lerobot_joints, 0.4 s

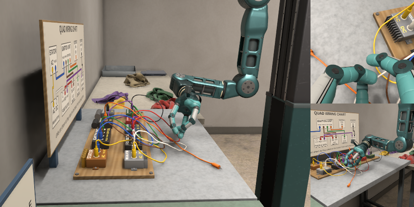R joints 5 -6 104 72 -111 45, 364 175 968, 31 67 -68, 73 -62 -28, 15, tips 0 15 131, 14 8 153, -14 8 153. Torso joints 811. Base. Camera 551 1150 1310, -10 -97 -24, -100 9 3
{"j1.pos": 4.9, "j2.pos": -5.6, "j3.pos": 103.7, "j4.pos": 71.7, "j5.pos": -110.8, "j6.pos": 45.0, "grip.pos": 10, "thumb_x.pos": 0.0, "thumb_y.pos": 14.8, "thumb_z.pos": 130.9, "index_x.pos": 14.3, "index_y.pos": 8.2, "index_z.pos": 152.8, "middle_x.pos": -14.0, "middle_y.pos": 8.1, "middle_z.pos": 152.6, "t1.pos": 810.9, "forward.pos": 0.0, "left.pos": 0.0, "turn_left.pos": 0.0}

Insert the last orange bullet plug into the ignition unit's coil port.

{"j1.pos": -2.3, "j2.pos": -1.6, "j3.pos": 97.0, "j4.pos": 79.0, "j5.pos": -111.7, "j6.pos": 71.1, "grip.pos": 10, "thumb_x.pos": 0.0, "thumb_y.pos": 13.7, "thumb_z.pos": 132.9, "index_x.pos": 14.2, "index_y.pos": 8.2, "index_z.pos": 152.9, "middle_x.pos": -14.1, "middle_y.pos": 7.9, "middle_z.pos": 152.7, "t1.pos": 810.9, "forward.pos": 0.0, "left.pos": 0.0, "turn_left.pos": 0.0}
